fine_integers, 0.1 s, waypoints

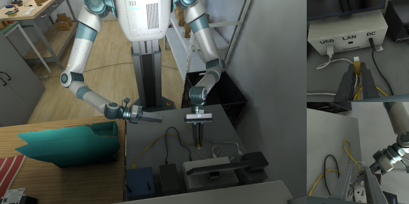R 547 14 123, 12 94 -32, 25 28 93, 28. L 687 181 63, 63 -8 -77, -8 -100 4, 15. Base. Camera 1012 -55 788, -67 5 -74, 13 99 -5
54717,1423,12349,-4303,-24751,-18067,2778,68695,18125,6264,28940,-982,10416,1479,0,0,0

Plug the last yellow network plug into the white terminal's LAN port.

54725,1448,12351,-4374,-24739,-18077,2778,72460,18906,4364,29389,-280,10751,0,-7,0,3
